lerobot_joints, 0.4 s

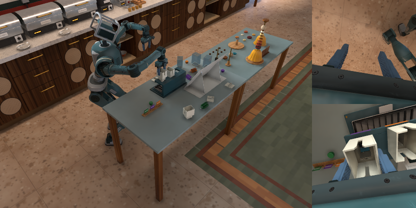R joints 109 38 -95 85 -77 98 -85, 511 -203 208, 1 -1 -100, 74 67 0, 55. L joints 112 67 -96 115 104 -99 4, 388 297 183, 0 0 -100, -71 -70 0, 69. Torso joints 293. Base. Camera 416 -1933 1362, 2 75 -66, 100 -4 -2
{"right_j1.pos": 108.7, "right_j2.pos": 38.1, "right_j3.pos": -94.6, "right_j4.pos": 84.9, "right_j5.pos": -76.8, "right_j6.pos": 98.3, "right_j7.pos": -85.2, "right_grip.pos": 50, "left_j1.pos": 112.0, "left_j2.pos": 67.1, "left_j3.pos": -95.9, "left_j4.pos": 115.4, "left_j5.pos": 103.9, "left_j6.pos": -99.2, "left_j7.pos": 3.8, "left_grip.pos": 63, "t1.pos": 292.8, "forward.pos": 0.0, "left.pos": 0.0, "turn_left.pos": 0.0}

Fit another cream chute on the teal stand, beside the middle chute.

{"right_j1.pos": 106.2, "right_j2.pos": 39.0, "right_j3.pos": -95.3, "right_j4.pos": 86.8, "right_j5.pos": -78.5, "right_j6.pos": 95.7, "right_j7.pos": -84.5, "right_grip.pos": 46, "left_j1.pos": 112.0, "left_j2.pos": 67.2, "left_j3.pos": -95.9, "left_j4.pos": 115.5, "left_j5.pos": 103.9, "left_j6.pos": -99.2, "left_j7.pos": 3.8, "left_grip.pos": 63, "t1.pos": 292.9, "forward.pos": 0.0, "left.pos": 0.0, "turn_left.pos": 0.0}
